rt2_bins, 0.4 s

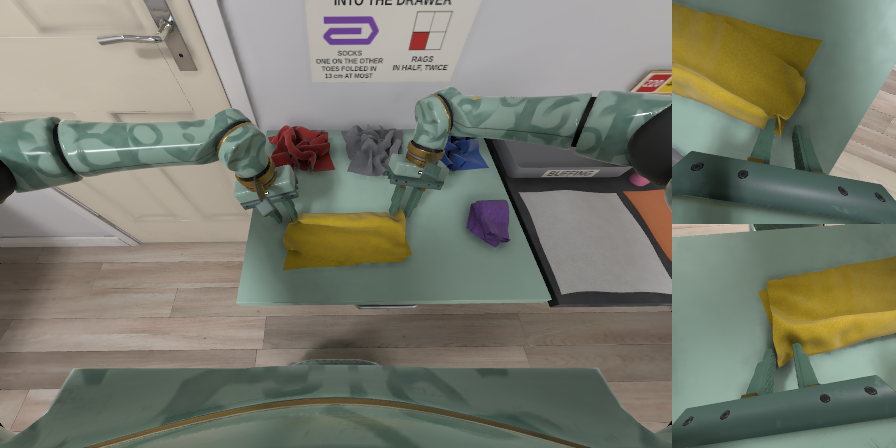R 481 -147 785, -39 19 -90, -2 98 21, 25. L 466 111 788, -6 -22 -97, -13 97 -21, 25. Base. Head 0 60. Camera 168 0 1272, 50 0 -87, 0 -100 0

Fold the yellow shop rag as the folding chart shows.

0 130 117 149 129 103 147 187 124 138 149 133 120 140 186 128 128 128 128 128
